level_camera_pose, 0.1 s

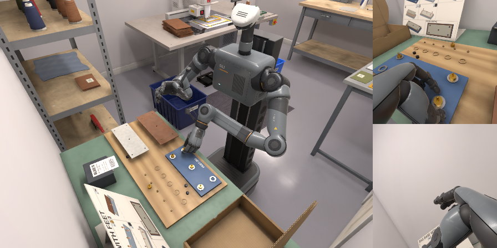R -58 525 777, 32 -4 -95, -89 -37 -29, 96, tips 17 -13 122, 29 106 123, 6 107 125, -18 107 121. L -15 844 767, -47 88 8, 4 -7 100, 18, tips 16 -21 123, 25 -68 125, 6 -44 74, -13 -41 66. Base. Camera 884, -1 66 75, 100 1 0
R485631444532496405411463471096t500500500i500500500m500500500r500500500 L496711442453588508504493600018t500500500i500500500m500500500r500500500 B500500500

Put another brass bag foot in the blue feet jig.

R486631444 L496707442453588508504493600019t500499500i500498500
